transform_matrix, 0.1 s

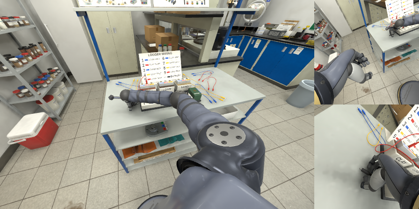R 668 -350 -2, -1 0 -100, 72 -69 -1, 16, tips 17 25 107, 17 68 108, 6 44 74, -9 40 66, -21 39 59. L 501 201 302, -17 -30 -94, -87 50 0, 26, tips 15 -26 124, 21 -67 125, 4 -67 125, -12 -68 122, -28 -70 109. Base. Head -46 42. Camera 109 -60 569, 52 -53 -67, -72 -70 0
right matrix: 0.693 0.721 -0.010 0.668 0.721 -0.693 0.004 -0.350 -0.004 -0.009 -1.000 -0.002; gripper: 0.016; thumb: 0.017 0.025 0.107; index: 0.017 0.068 0.108; middle: 0.006 0.044 0.074; ring: -0.009 0.040 0.066; little: -0.021 0.039 0.059
left matrix: -0.469 -0.867 -0.169 0.501 -0.815 0.499 -0.295 0.201 0.340 0.000 -0.940 0.302; gripper: 0.026; thumb: 0.015 -0.026 0.124; index: 0.021 -0.067 0.125; middle: 0.004 -0.067 0.125; ring: -0.012 -0.068 0.122; little: -0.028 -0.070 0.109
base: 0.000 0.000 0.000
head: -0.802 0.734

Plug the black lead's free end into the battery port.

right matrix: 0.693 0.721 -0.009 0.668 0.721 -0.693 0.003 -0.350 -0.004 -0.008 -1.000 -0.005; index: 0.017 0.069 0.108; ring: -0.010 0.040 0.066
left thumb: 0.015 -0.027 0.124; index: 0.021 -0.067 0.126
